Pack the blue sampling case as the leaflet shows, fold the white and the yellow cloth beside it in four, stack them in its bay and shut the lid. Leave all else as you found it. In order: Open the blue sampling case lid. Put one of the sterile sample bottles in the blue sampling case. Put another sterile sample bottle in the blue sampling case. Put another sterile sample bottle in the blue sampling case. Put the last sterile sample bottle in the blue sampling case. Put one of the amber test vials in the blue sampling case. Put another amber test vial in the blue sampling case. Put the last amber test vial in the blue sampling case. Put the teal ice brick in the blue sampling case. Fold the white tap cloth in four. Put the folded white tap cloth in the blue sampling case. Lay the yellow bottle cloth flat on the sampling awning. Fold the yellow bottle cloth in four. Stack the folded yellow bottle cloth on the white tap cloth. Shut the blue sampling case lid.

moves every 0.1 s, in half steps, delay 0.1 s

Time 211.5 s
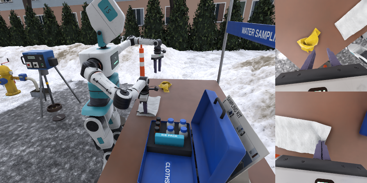C524 R509668509502599511480511403010e478598433 L544625621500600500429500429051e485555667

R500500500500500500529
hold
hold
hold
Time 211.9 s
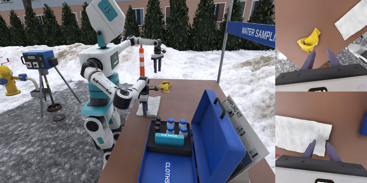C524 R509668509502599511480511403050e478598433 L544625621500600500429500429051e485555667

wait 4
R500498498500500500504 L502500496500504500504
R500496498 L503500490500510500500
R500496498 L505500486500514500500
R500496498 L505502484500516500500
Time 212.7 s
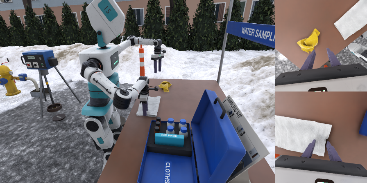C524 R509668509502599511480511403053e478598433 L545625620500600500427500432051e486555667

R500494498 L506502479500518500500
R500494496 L508500475500522500500
R500494496 L507500471500526500500
R498492496 L509502469500528498500e518488480
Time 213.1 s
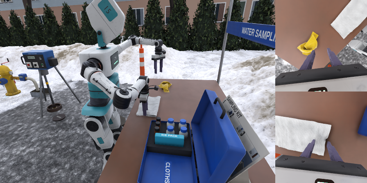C524 R509666508502599511480511403054e478597432 L546625615500600500418500443055e489554664

R498490496 L509504465500530498500
R500490496 L508504461500532500500
R500488496 L508504459500534500500
R500488496 L506504459500534500500
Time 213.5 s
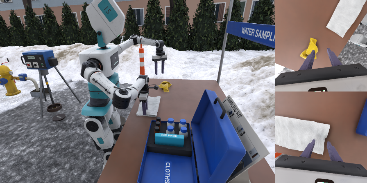C524 R509664508502599511480511403054e478596431 L548626607500600500407500464055e494553659

R498490496 L504504459500534500500
R498490496 L504506459500534500500
R500490496 L504506457500534500500
R500490498 L502506458500534500500e520494474
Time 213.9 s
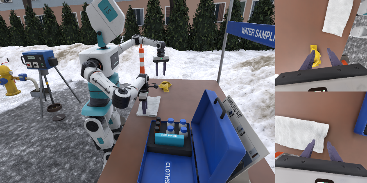C524 R508662507502599511480511403054e477595430 L549627598500600501401500489055e499552654

R498490498498500500500 L500506458500534500500e518492474
R496492500496500500500 L500506458498534498500
R492494503 L500508456498534500500
R490496505498500502500 L496508456500534500500
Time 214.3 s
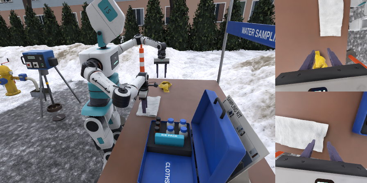C524 R508660506502600509480509403054e478594431 L549628589500600500401500516055e504551648

R492496505496500502500 L494506456500534500500
R490496505 L494506456500534500500
R491498507498500500500 L494508456500534500500
R490498505498500500500 L492508455500534498500e515498470
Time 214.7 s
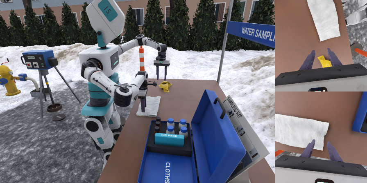C524 R506659507501600507480507402054e479594432 L548630579500600501409499542055e508552641

R490498505498500500500 L490510455500534500500e515498468
R491498507498500500500 L490510455498534500500e515502468
R491498507 L492512453498534500500
R490498505498500500500 L490512453500534500500
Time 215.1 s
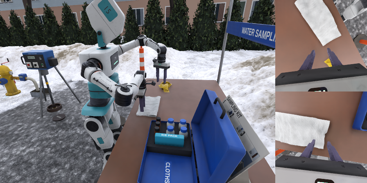C524 R504658509501600505480506402054e481594433 L546632569500600500423500564055e512552634

R490498505 L490512453500534500500
R491498507498500502500 L489512451500532500500
R491498507 L489514451500532500500
R490498505498500500500 L489518449498534500500e512508461
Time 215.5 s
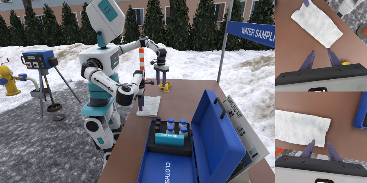C524 R502658510501600504480504402054e482594435 L544635558500600501442499582055e515554626

R490498505498500500500 L489518447498534500500e510506459
R491498507498500500500 L487518447500534500500
R491500507498500500500 L487520447500534500500
R491500507496500500500 L487520445500534498500
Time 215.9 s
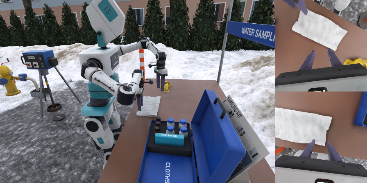C524 R500657511501600503480503402054e483594436 L541639546500600501466499594055e518556616

R493500509 L485522443498534498500
R495500509498500500500 L485524443498534500500
R495502507 L485526441500534500500e503516444
R497506506 L484528437500532500500e500516438
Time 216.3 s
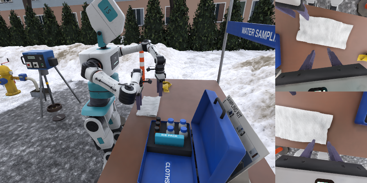C524 R498657513500600500479500402054e485595439 L538644534500600500492500600055e520561605

R498510504 L482534435500526500500e497520440
R500510504 L480538438498518500500
R498508504 L479540444498512500500
R498506504 L481538449500510498500
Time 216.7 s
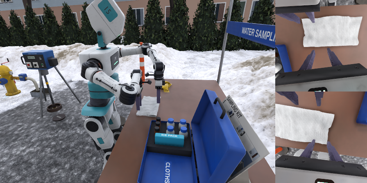C524 R498659514500600500480500402054e485596440 L534651520500600501512499599055e519566591

R500506502 L482536457500508498500
R500506502 L485530465498506500500
R500506502 L489524473498504500500
L492518479500504500500
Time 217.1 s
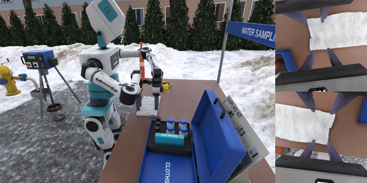C524 R497661515500600500480500402054e486597440 L530659510500600500519500598055e517572581

L495510488
hold
L500500500
hold
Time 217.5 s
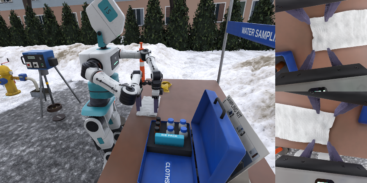C524 R497661515500600500480500402054e486597440 L529661507500600501521499598055e516574578

R500502500 L500502500
R500510502 L500510502
R501520506498500502500 L500518504
R503526508 L500524504e500508500
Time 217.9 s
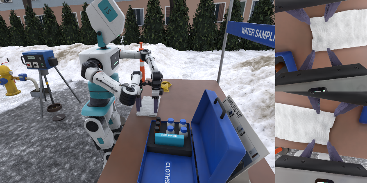C524 R497663515500600500479500402054e486597441 L529663508500600501520500598055e516574578

R505528508500498500500e499510506 L500526504498498498500e500506502
R503526506 L498524504
R503522506 L498522504
R500514502
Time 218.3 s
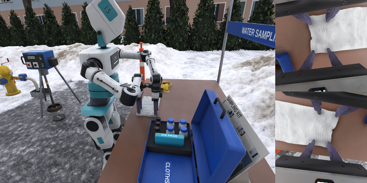C524 R498668517500600499480499402054e486599443 L529668509501600500520500598055e517576579

hold
L500500500
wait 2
R500502500 L500502500
R500506500 L500504500
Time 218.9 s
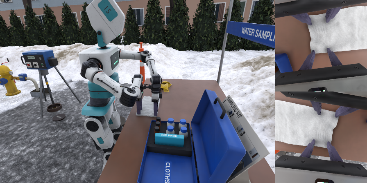C524 R498669517500600500480500402054e486600443 L529670509501600500520500598055e517577579

L500506500
R500502500 L500506500
R500502500
R500504500 L500504500
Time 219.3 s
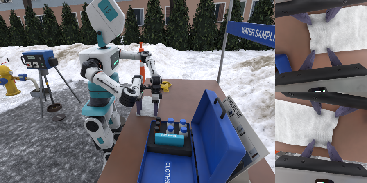C524 R498670517500600500480500402054e485601443 L529671509501600500520500598055e516578579

R500504500 L500504500
R500504500 L500504500
L500506500
R500504500 L500508500
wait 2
